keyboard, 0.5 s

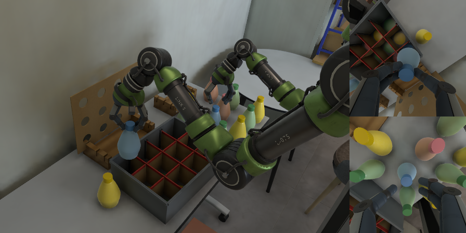R 239 736 1069, 0 100 0, 97 0 25, 44, tips 0 -31 145, 12 30 146, -12 30 147. L -90 634 751, 0 100 0, -99 0 -13, 21, tips 0 19 144, 12 -19 146, -12 -20 146. Base. Camera 898, 5 62 79, 100 -8 0

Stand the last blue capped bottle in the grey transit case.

R> f31 s1 x23 thumb 0 11 0 index 0 -11 0 middle 0 -12 0 L> a4 f81 s1 i1 l1 x14
